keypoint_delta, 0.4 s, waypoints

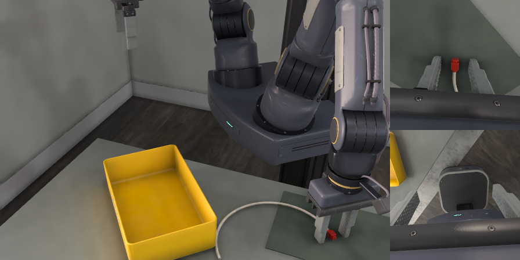R -156 314 904, 0 100 0, -34 0 94, 110. L 258 566 542, 0 100 0, -96 0 -27, 40. Camera 581, 0 53 85, 100 0 0

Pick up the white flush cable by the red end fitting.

R500500500500501500500500500 L500500500539501510462501489
